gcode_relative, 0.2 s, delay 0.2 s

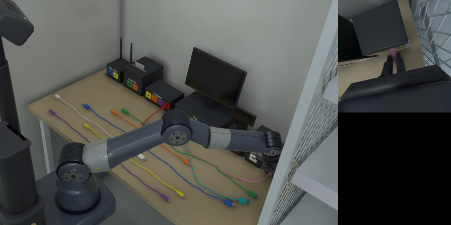R 625 -462 849, 42 0 -91, -1 -100 0, 13. Base. Camera -529 -833 1969, 62 48 -61, 66 -75 8

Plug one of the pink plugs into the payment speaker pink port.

G91 G1 X0.4 Y-0.1 Z0.4 A0.0 B0.0 C0.0 S23.7
